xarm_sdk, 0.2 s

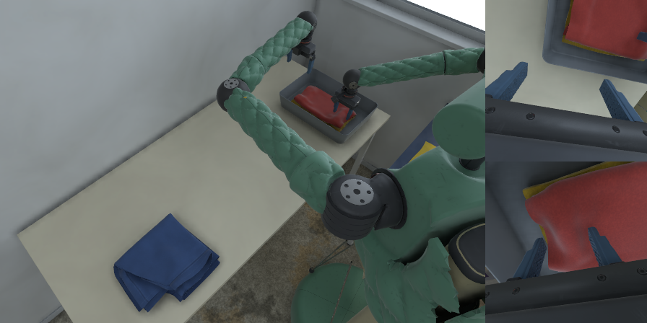R 752 -143 64, 0 0 -100, 86 51 0, 63. L 918 44 261, 0 0 -100, -86 -51 0, 108. Base. Camera -229 594 1219, 57 -14 -81, -24 -97 -1
right.set_servo_cartesian([752.1, -143.0, 63.7, 180.0, -0.1, 120.8])
right.set_gripper_position(491)
left.set_servo_cartesian([918.3, 43.6, 261.5, -179.9, 0.2, -59.3])
left.set_gripper_position(835)
base.move(0.0, 0.0, 0.0)

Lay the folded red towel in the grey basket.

right.set_servo_cartesian([751.9, -143.8, 49.6, 179.9, -0.1, 120.8])
left.set_servo_cartesian([918.1, 43.5, 261.7, -179.9, 0.2, -59.3])
